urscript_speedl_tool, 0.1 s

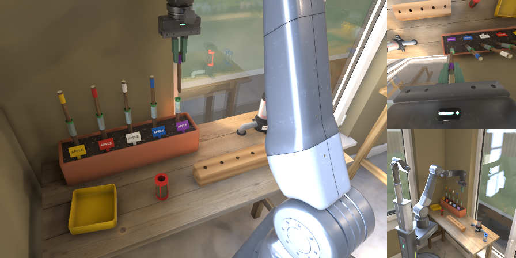R -28 343 754, 0 100 0, -92 0 -40, 12. Base. Camera 684, 3 63 77, 100 -4 0

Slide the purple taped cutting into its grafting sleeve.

speedl(in_tool([-0.006, 0.006, 0.008, 0.00, 0.00, 0.00]), a=5)
rq_move(231)
set_base([0.000, 0.000, 0.00])
